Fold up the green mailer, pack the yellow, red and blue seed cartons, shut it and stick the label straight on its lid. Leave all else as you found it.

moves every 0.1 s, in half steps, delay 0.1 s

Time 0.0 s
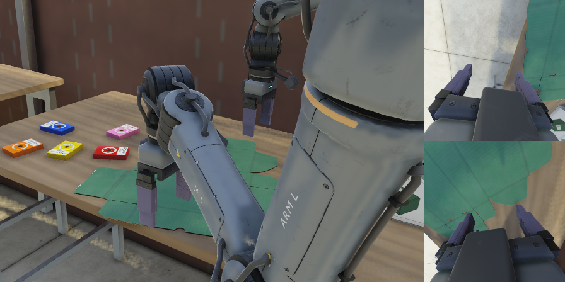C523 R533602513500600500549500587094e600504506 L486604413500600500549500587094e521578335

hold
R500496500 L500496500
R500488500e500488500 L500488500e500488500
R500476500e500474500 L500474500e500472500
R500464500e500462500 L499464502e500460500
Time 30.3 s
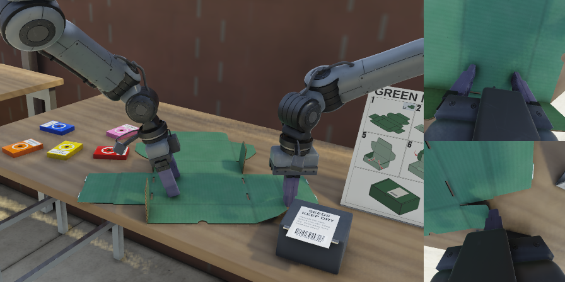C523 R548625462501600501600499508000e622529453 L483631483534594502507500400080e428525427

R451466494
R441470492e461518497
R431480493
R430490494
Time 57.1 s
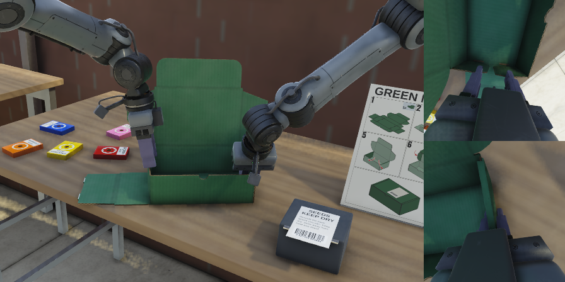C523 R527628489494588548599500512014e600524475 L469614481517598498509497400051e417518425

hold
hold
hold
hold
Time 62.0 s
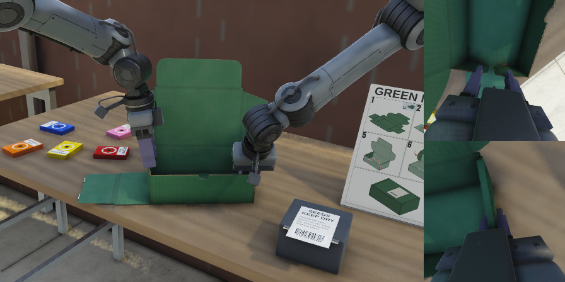C523 R527629489494588546599501512015e601525474 L469614481517598498509497400050e417518425

hold
R511540498511498500504
R511538498
hold
hold
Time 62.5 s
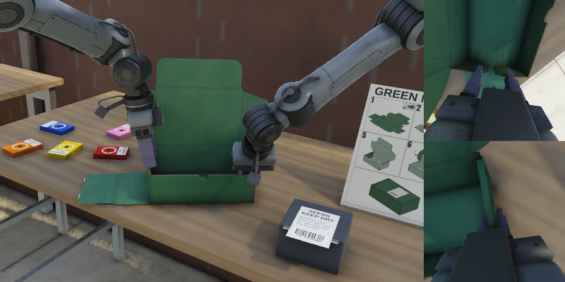C523 R527629489494588546599501512014e601525474 L469614481517598498509497400050e417518425

hold
R511538498513498500492
hold
R510538497513498500504
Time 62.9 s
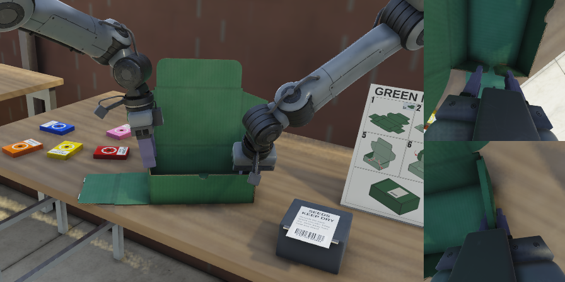C523 R527629489494588546599500512013e601525474 L469614481517598498509497400050e417518425

hold
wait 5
R506526500
R504512501
R501500503
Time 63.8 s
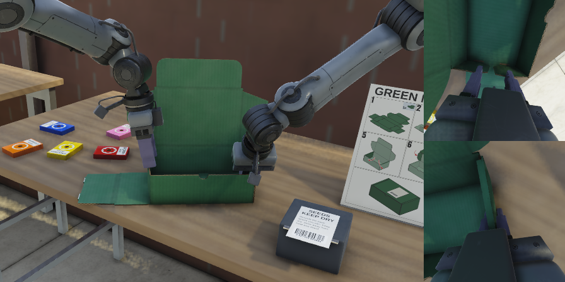C523 R527629489494588546599500512013e601525474 L469614481517598498509497400050e417518425

R499490504512498502512
R499490504510498501500
hold
hold
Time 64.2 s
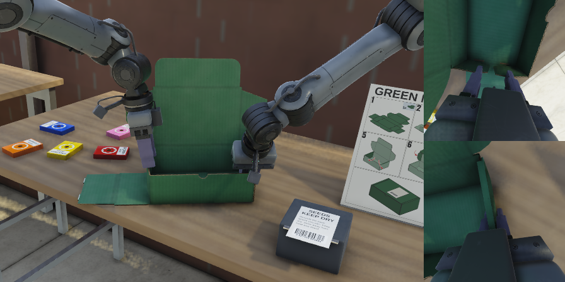C523 R527628489495588547599499512013e601525475 L468614481517599499510497400051e417518425

hold
R501500498
hold
hold
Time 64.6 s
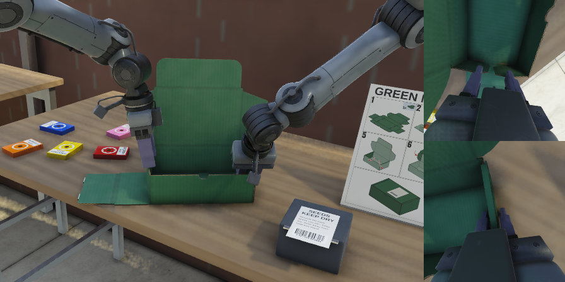C523 R526627490494586550599500513026e600524476 L468614481517599499509497400051e417518425

hold
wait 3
R506504496
R506506496
R506504496
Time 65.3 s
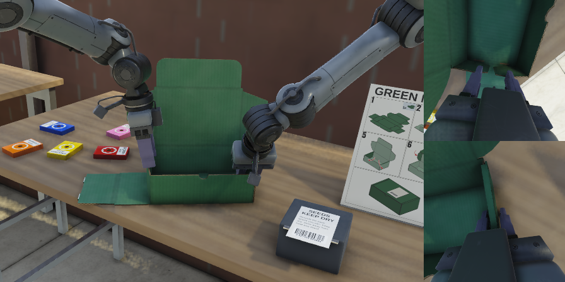C523 R526627490493586551599500513026e600524476 L468614481517599499509497400051e417518425

hold
hold
R503510497501500496485 L493490489500496500460
R503516497501500492500 L474462489500488500460
R501520498 L443468493497462503460
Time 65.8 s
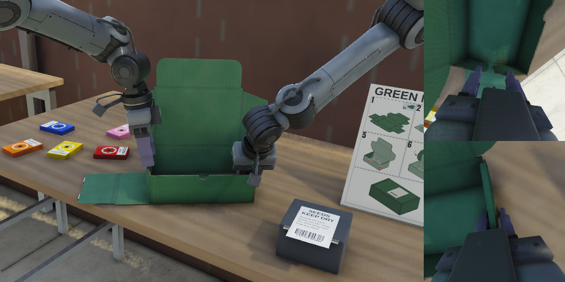C523 R527628490495586550599498513026e599524476 L467611480517599499512497401054e416517424

R501524498 L418492492491434507460
L410512490488420509460
L408520491490418509467
L408522491492418510500
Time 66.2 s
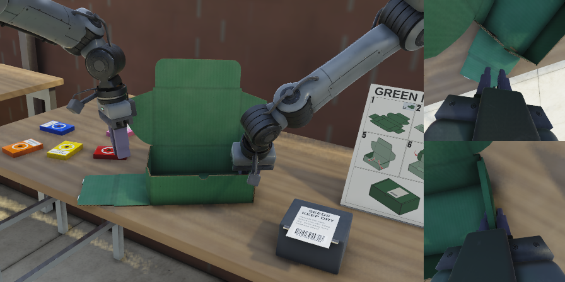C523 R527628489496588548599498513014e600525474 L450610478512599500558493419014e410514418

L410524492492418510500
R502522501507500498495 L412530492495418509500e493498483
L420540491497418509500
L441558494499418510500
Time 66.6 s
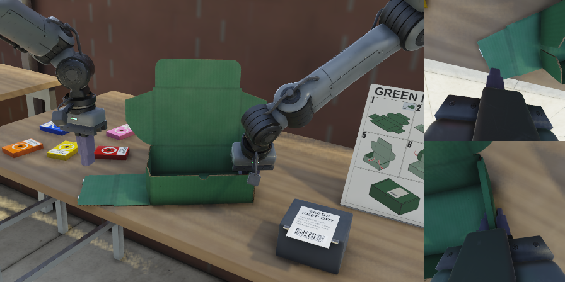C523 R527628489495588548599498513014e600525474 L431616477505600500595495469000e408513413

L468572495499424508500
L487550495500452506500
hold
hold
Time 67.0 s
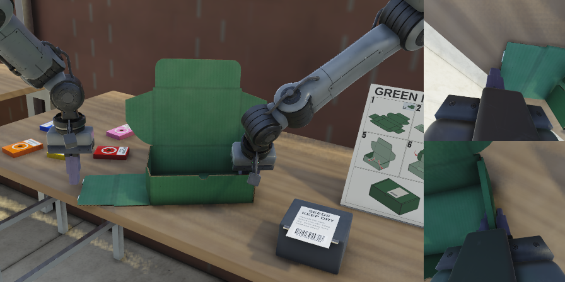C523 R527628489495588548599498513014e600525474 L424627476500600500599500514000e413519412

hold
L499502497
hold
L499508496
L501524492500498500500
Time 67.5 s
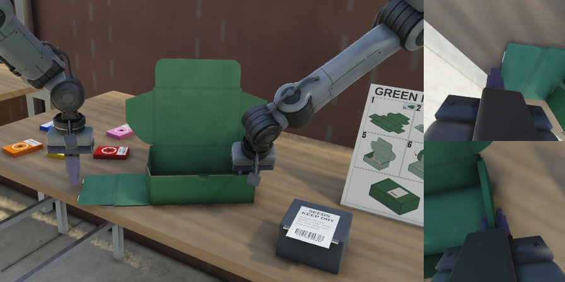C523 R527628489495588548599498513014e600525474 L424628476500600501599500513000e413519412

L501530490500496500500
L502520494
L503508499500500500500
L513502500
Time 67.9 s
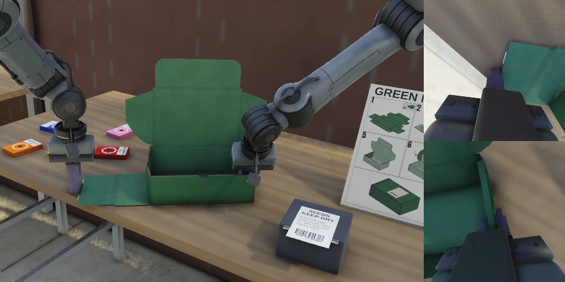C523 R527628489495588548599498513014e600525474 L425632475500600501599500515000e415520412

L517498500
L511490498
L509482499
L509478499
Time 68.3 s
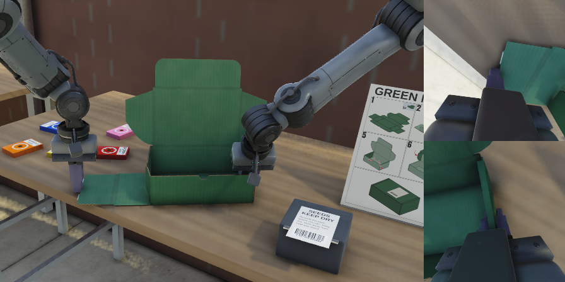C523 R527628489495588548599498513014e600525474 L426631475499600501599501515000e416520412

L511476498
R502520501 L513474498
L517472500
L521472501
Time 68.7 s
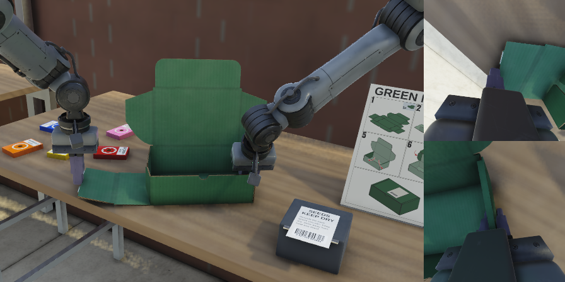C523 R527628489495588548599498513014e600525474 L427626475499600501599501515000e414519410

L525472500
L529474502
L534476501
L537476503
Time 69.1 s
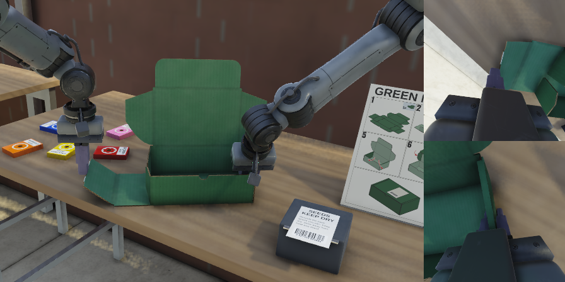C523 R527629489495588548599498513014e600525474 L431620476499600500599501515000e413518409

L545488503501500490500
L556506505503500473500
L551518505504500465500
L537522503505500468500
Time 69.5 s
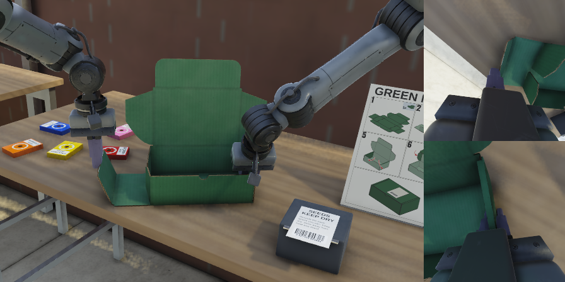C523 R527629489495588548599498513014e600525474 L441617477511599502598489515000e415520409

L521528501504500478500
L507538498
L498542499
L496542499501500503500
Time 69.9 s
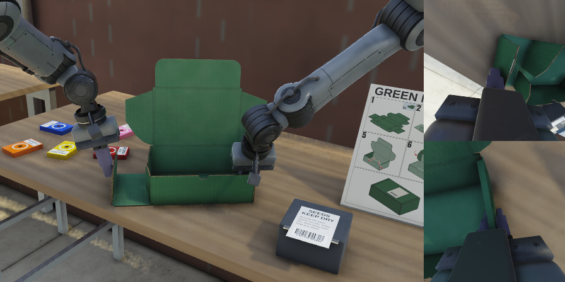C523 R527629489495588548599498513014e600525474 L445624478524597504596476514000e418522411

L499534497501500504500
L505526498499500504500
L509512499499500504500
L510494497
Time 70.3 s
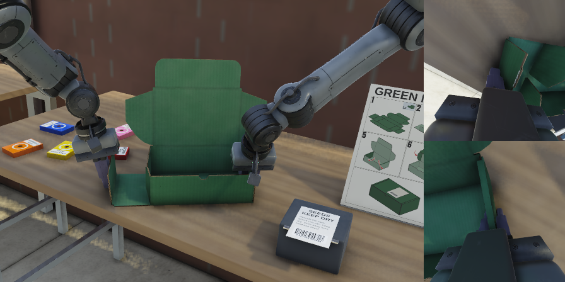C523 R527629489495588548599499513014e600525474 L444630478521598503597478514000e420524412

L513476498506498502500
L517462500518496504500
L525454500526496509500e468482434
L532450501531496513500
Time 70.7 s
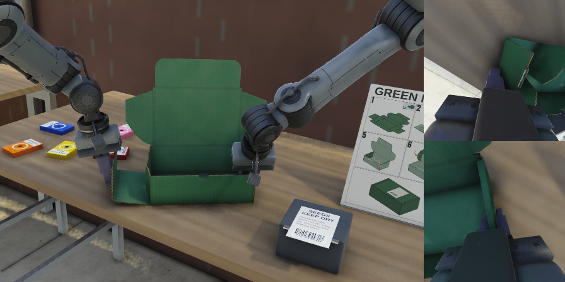C523 R527629489495588548599499513014e600525474 L446624478517598512597482515000e415521403

L540452501535496516500
L548456502534496518500
L554462502533498520500
L554470502531498521500
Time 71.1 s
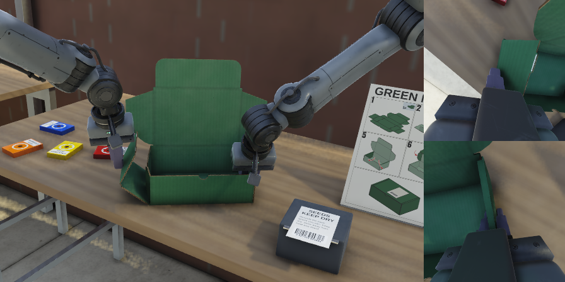C523 R527629489495588548599499513014e600525474 L452615479504594534599491514000e413519393

L543480498522498516540
L527490495513500507540
L513498494504500501540
L505502493500500500540
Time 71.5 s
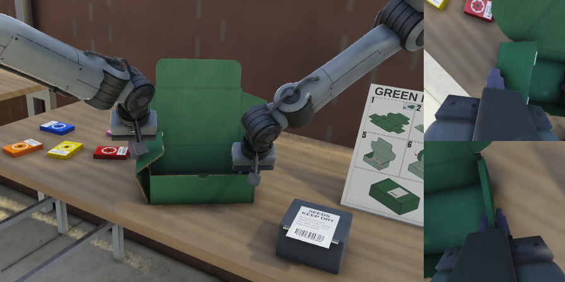C523 R527629489495588548599498513014e600525474 L460609480493586550599500515000e414520390

L503504492498500499540
L500506494497500501540
L500506494497502501540
hold
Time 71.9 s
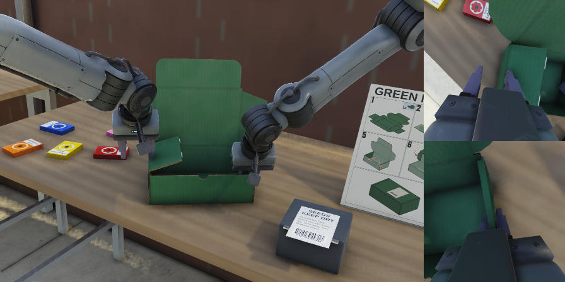C523 R527629489495588548599498513014e600525474 L461609480492586551599500515057e415520390

L506504494498500499500
hold
hold
hold
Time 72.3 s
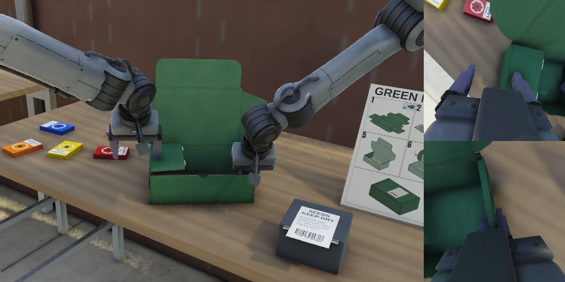C523 R527629489495588548599498513014e600525474 L461609480493586550599499515083e415520390

L513508498497502501469
L527514503497504501500
L539516505
L541516504
